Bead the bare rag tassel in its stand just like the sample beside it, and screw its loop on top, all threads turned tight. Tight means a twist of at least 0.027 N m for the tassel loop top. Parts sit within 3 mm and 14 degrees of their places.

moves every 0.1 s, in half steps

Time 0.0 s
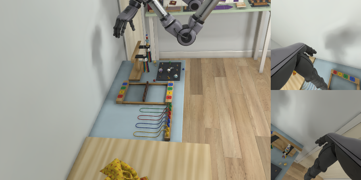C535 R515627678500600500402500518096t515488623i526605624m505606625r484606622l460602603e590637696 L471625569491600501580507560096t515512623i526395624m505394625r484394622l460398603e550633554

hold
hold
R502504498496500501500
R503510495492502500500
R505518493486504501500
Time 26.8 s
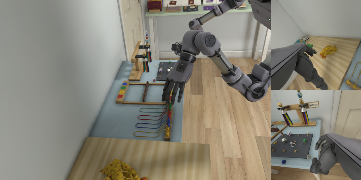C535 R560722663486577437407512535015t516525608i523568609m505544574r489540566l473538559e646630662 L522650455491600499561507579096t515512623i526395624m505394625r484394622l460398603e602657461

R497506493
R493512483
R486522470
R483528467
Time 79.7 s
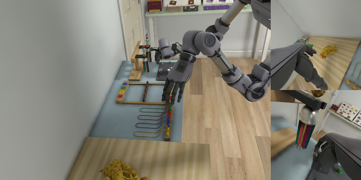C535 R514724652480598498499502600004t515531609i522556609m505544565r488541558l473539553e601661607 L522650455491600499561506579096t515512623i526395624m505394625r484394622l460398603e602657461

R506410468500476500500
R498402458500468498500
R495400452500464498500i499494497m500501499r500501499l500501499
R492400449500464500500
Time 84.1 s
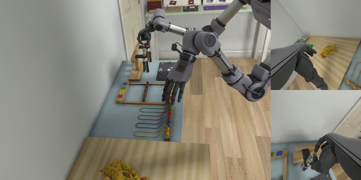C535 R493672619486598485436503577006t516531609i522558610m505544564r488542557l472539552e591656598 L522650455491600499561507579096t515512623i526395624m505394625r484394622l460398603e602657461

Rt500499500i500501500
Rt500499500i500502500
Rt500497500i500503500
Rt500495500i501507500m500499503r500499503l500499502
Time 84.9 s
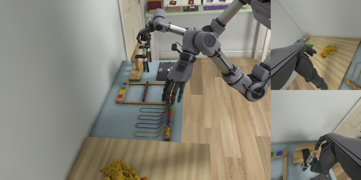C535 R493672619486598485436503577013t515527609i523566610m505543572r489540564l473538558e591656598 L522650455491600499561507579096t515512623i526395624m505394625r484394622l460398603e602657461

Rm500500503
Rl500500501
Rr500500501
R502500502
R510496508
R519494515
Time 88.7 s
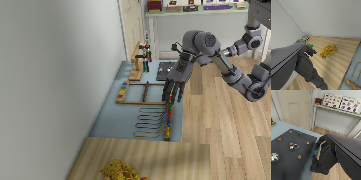C535 R559729630459591502516505599013t515527609i523566610m505543574r489540566l473538559e655672597 L522650455491600499561507579096t515512623i526395624m505394625r484394622l460398603e602657461

R496524499498500500500
R500518500
R500510500
Ri500499500
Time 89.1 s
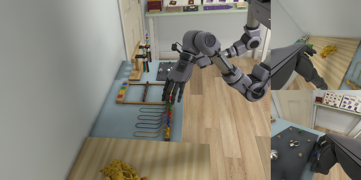C535 R558733630459591502516506598013t516527608i523566610m505543574r489540566l473538559e653672597 L522650455491600499561507579096t515512623i526395624m505394625r484394622l460398603e602657461

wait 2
Rt500503501i500497500
Rt500504500i500495500
Ri500495500
Rt500503500i500495500
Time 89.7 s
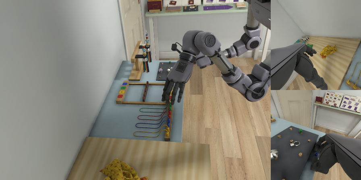C535 R558733630459591501516506598007t516530608i522561610m505543574r489540566l473538559e653672597 L522650455491600499561507579096t515512623i526395624m505394625r484394622l460398603e602657461

Ri499495500
Rt499502501i499495500
Rt499503501i499495500
Rt499503501i499495500
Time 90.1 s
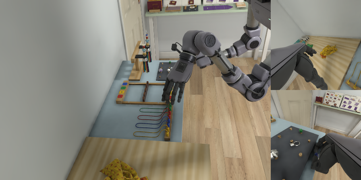C535 R558733630459591501516506598002t516532608i522555610m505543574r489540566l473538559e653672597 L522650455491600499561507579096t515512623i526395624m505394625r484394622l460398603e602657461

Rt499500500i500499499
Rt500502499i500497497m500500498r500500498l500500498
Rm500500497r500500497
Rt500504499i500497499m500500497l500500497
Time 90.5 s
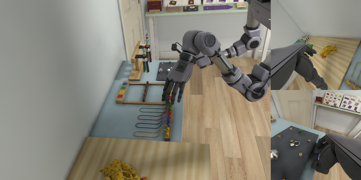C535 R558733630459591501516506598001t516533608i521553609m505543573r489540565l473538558e653672597 L522650455491600499561507579096t515512623i526395624m505394625r484394622l460398603e602657461

Rt500503500m500500497r500500497
Rm500500497r500500497l500500498
Rt500503500i500497499m500500497l500501498
R502498502m500500497r500501498
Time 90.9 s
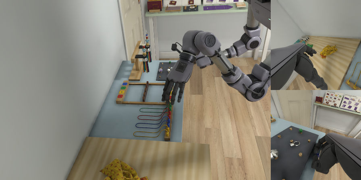C535 R558733630459591501516506598000t516534608i521552609m505543568r489540561l473538555e653672597 L522650455491600499561507579096t515512623i526395624m505394625r484394622l460398603e602657461

R502492502m500501498r500501498l500501498
R506480501t500503499i500497499
R512464498t500502500
R503448495500494500500t500500501i500501502m500499508r500499507l500499506
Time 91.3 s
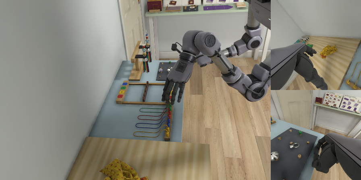C535 R559730630459591501516506598000t516536607i521549608m505544566r488541559l473539554e655671597 L522650455491600499561506579096t515512623i526395624m505394625r484394622l460398603e602657461

R479432496500484500500t500504501i500501502
R451424497502476500500t500505501
R435426498500470500500t500505500
R449450498500478500500t500501499i500498499
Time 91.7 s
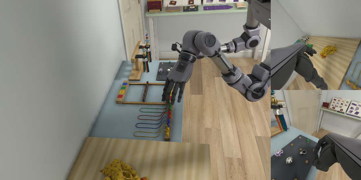C535 R551714629459591495500506600000t515540609i521551610m505543574r489540566l473538559e652671601 L522650455491600499561507579096t515512623i526395624m505394625r484394622l460398603e602657461

Rt501502498i500496498m500500498r500500498l500500498
Rm500500497r500500497
R502500500m500500497l500500498
R504502501t500501499i500500499
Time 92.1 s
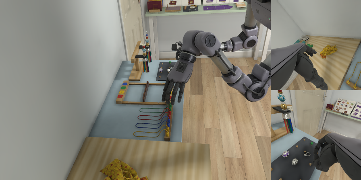C535 R548711629460591494497505600000t516539608i521549610m505543572r489541563l473538558e651671602 L522650455491600499561507579096t515512623i526395624m505394625r484394622l460398603e602657461

R513508502t500495500i501507500m500500501r500500501l500500501
R529520501t500490500i501514500m500500503r500500503l500500502
R545530502500502500500t500489501i501514500
R558538503
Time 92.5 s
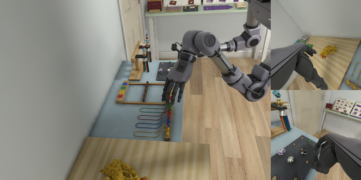C535 R554715629460591494497505600007t516531608i522562609m505543574r489540566l473538559e656671602 L522650455491600499561506579096t515512623i526395624m505394625r484394622l460398603e602657461

R562538502500502500500t500496500
R549530503
R533520502
R515510501
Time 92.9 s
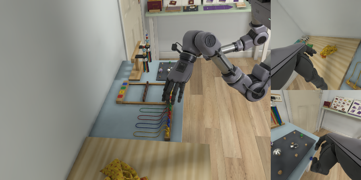C535 R564721630459591494498505600012t515527608i523565609m505543574r489540566l473538559e666668603 L522650455491600499561506579096t515512623i526395624m505394625r484394622l460398603e602657461

R506506501
R502502500
hold
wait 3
R500500498
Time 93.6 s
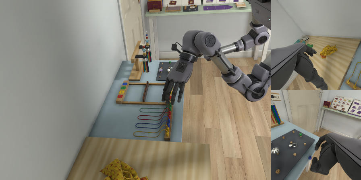C535 R565722630459591494498505600012t515527608i523565609m505543574r489540566l473538559e666668603 L522650455491600499561507579096t515512623i526395624m505394625r484394622l460398603e602657461

hold
hold
hold
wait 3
R492510502
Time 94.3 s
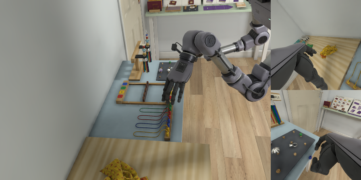C535 R565722629459591494498505600012t515527608i523565609m505543574r489540566l473538559e666668603 L522650455491600499561506579096t515512623i526395624m505394625r484394622l460398603e602657461

R484520503500502500500
R480530504
R480536504
R489534504502500500500
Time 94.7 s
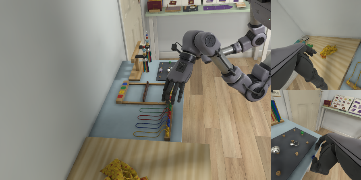C535 R562728630460591495499505600012t515527608i523565609m505543574r489540566l473538559e662669602 L522650455491600499561507579096t515512623i526395624m505394625r484394622l460398603e602657461

R494526501
R500520500
R500516500
R500508500
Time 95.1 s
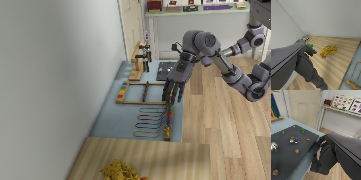C535 R561733630460591496499504600012t515527608i523565609m505543574r489540566l473538559e660670601 L522650455491600499561507579096t515512623i526395624m505394625r484394622l460398603e602657461

R500502500
hold
hold
R500500502i500501501
hold
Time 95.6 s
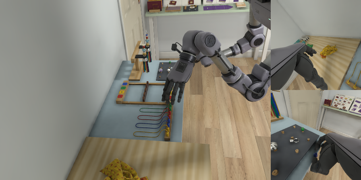C535 R561733631459591496499504600012t515527608i523565609m505543574r489540566l473538559e660670601 L522650455491600499561507579096t515512623i526395624m505394625r484394622l460398603e602657461

R502500502
hold
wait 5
Rt500504500i500497500
Rt500505500i500495500
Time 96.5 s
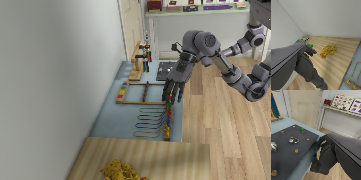C535 R561733631459591496499504600012t515528608i523565610m505543574r489540566l473538559e660670601 L522650455491600499561507579096t515512623i526395624m505394625r484394622l460398603e602657461

hold
Rt500503500i500495500
Ri500495500
Rt500502500i500495500
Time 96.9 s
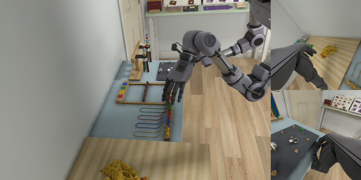C535 R561733631459591496499504600004t516532608i522558609m505543574r489540566l473538559e660670601 L522650455491600499561507579096t515512623i526395624m505394625r484394622l460398603e602657461

Rt500503500i500495500
Rt500500499i500499500
Rt501502498i500498498m500500498r500500498l500500499
Rm500500497r500500497l500500497
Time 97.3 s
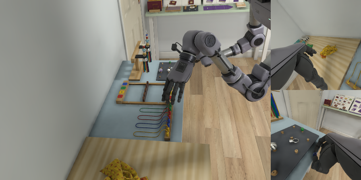C535 R561733631459591496499504600003t515532609i522556610m505543574r489540566l473538559e660670601 L522650455491600499561506579096t515512623i526395624m505394625r484394622l460398603e602657461

Rt501503499i500497499m500500497
Rm500500497r500500497l500500498
Rm500500497l500501498
Rr500501498
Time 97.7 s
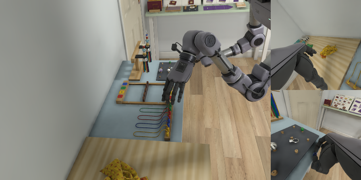C535 R561733631459591496499504600003t516532608i522556610m505543570r489541562l473538556e660670601 L522650455491600499561506579096t515512623i526395624m505394625r484394622l460398603e602657461

hold
R498498500
R494492499
R488480500
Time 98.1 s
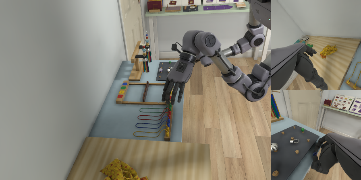C535 R561732631459591496499504600003t516532608i522556610m505543568r488541561l473539555e660670601 L522650455491600499561506579096t515512623i526395624m505394625r484394622l460398603e602657461

R480470500
R468456502
R457444500500496500500
R447432498500490500500
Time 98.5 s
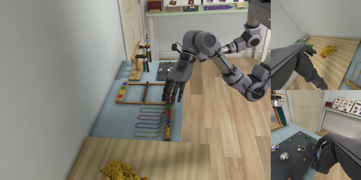C535 R554723631459591495498505600003t516532608i522556610m505543568r488541561l473539555e656671602 L522650455491600499561507579096t515512623i526395624m505394625r484394622l460398603e602657461

R438428498500480500500
R430424497500474500500
R426422496500472500500
R426422496500472500500
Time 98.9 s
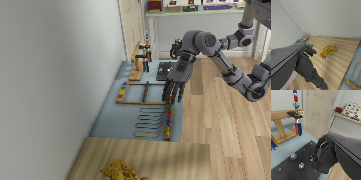C535 R538706630461591487479505598003t516532608i522556610m505543568r488541561l473539555e646671607 L522650455491600499561507579096t515512623i526395624m505394625r484394622l460398603e602657461

R428424495500472500500
R428422495500472500500
R428422495500472500500
R428422495500472500500
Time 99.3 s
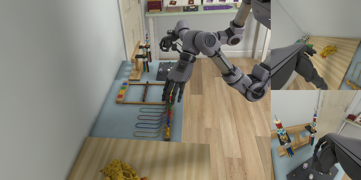C535 R523689628465591480459505591003t516532608i522556610m505543568r488541561l473539555e631669612 L522650455491600499561507579096t515512623i526395624m505394625r484394622l460398603e602657461

R428424495500472500500
R428424495500472500500
R426422496500472500500
R429430491500476500500
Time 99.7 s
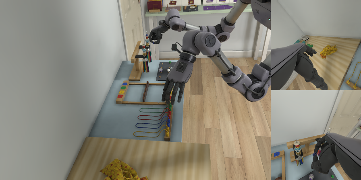C535 R510675627469591474443505582003t516532608i522556610m505543568r488541561l473539555e614664616 L522650455491600499561507579096t515512623i526395624m505394625r484394622l460398603e602657461

R434440484500480502500
R449462479498488500500
R464480480
R479492486500498500500
